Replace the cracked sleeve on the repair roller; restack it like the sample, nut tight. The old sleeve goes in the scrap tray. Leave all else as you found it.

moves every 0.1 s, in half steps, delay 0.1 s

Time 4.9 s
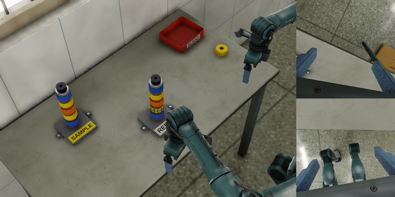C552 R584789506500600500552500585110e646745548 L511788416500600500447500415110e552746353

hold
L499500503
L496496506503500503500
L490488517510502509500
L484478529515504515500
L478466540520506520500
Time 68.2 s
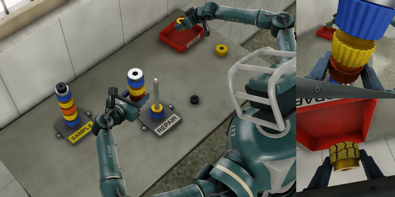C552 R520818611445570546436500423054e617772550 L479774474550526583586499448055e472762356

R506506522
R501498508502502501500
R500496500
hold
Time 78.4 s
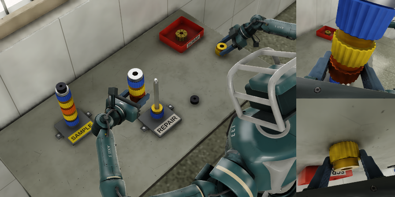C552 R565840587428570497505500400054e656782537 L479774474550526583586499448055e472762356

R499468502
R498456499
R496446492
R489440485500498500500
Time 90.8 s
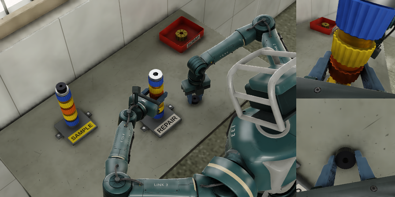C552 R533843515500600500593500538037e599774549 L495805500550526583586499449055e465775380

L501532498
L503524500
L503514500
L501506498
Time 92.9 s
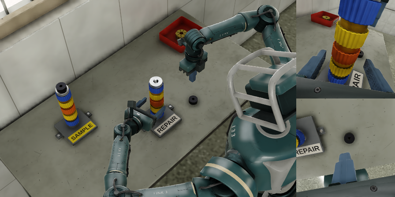C552 R529807513499600500570501571000e597759545 L490814492550526582585499448076e466782373

R503526502500500500540 L486500478
R505550504500500500540 L475500457
R506572505500500500540 L463498439
R509584504500500500532 L459498433
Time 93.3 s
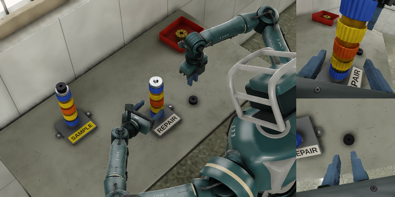C552 R529815514500600500570501571030e598764547 L486814485550526583586500448076e467782364

R509586504 L463500436
R508570503e502524504 L471500454
R506550502501500498500 L483500475
R503528502 L493498490
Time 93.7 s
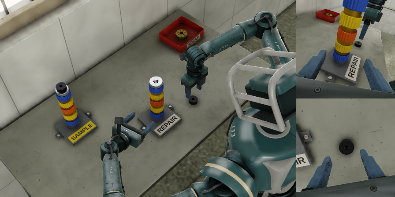C552 R531832515500600500570500571058e598770548 L479814473550526583586500448076e470782356

hold
hold
R500500500
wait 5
L499502502
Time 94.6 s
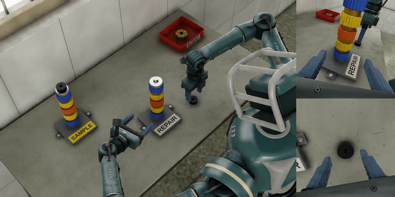C552 R531834515500600500570500571058e598770548 L478814472550526582585500448076e470782355

hold
hold
hold
R500508500
R500516500
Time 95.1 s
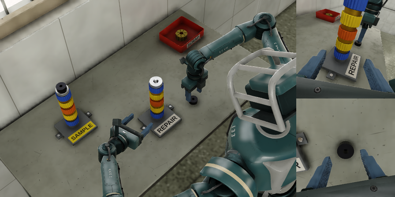C552 R531835515500600500570500571058e598771548 L478814472550526582585500448076e470782356

R500530500
R499538502
R499532502
R500522500
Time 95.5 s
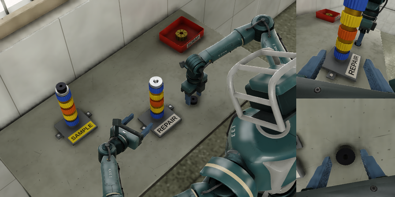C552 R531842515500600500570500571058e597774548 L478814472550526582585500448076e470782356

R500510500
hold
hold
R500500500500500500460
R500500500500500500460
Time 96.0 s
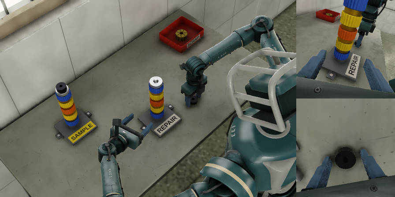C552 R531843515500600500570500571058e597775548 L478814472550526582585500448076e470782356

R500500500500500500460
R500500500500500500460
R500500500500500500462
hold
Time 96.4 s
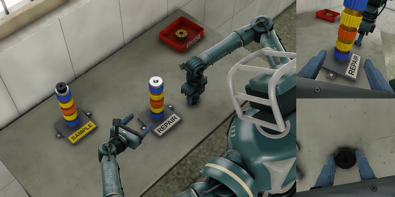C552 R531843515500600500570500571038e597775548 L478814472550526582585500448076e470782356

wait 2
R498484499500498500500
R497464498500496500500
R492434497500488500500
R490408497500480500500
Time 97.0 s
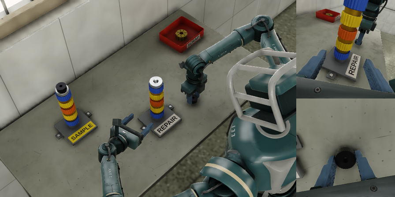C552 R531838515500600500569500573038e597772548 L478814472550526582585500448076e470782356

R489392495500474500500e500450493
R489388495500472500500e495448489
R489386495500472500500e492452487
R489390495500472500500e489456485
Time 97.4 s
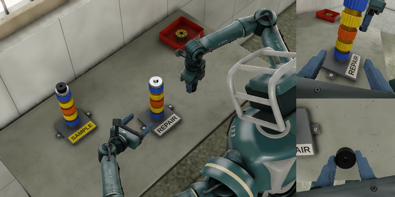C552 R528814514500600500553500585038e596761546 L478814472550526582585500448076e470782356

R489390495500472500500e486456482
R488388496500474500500e483456480
R485392494500474500500e478456476
R480400490500472500500e471454472
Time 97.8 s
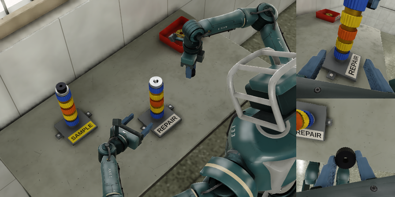C552 R526790512500600500534500594038e593751541 L478814472550526582585500448076e470782356

R462424477500472500500e461450462
R440454466500472500500e444458454
R419480456500472500500e423478449
R408498450500472500500e411494445
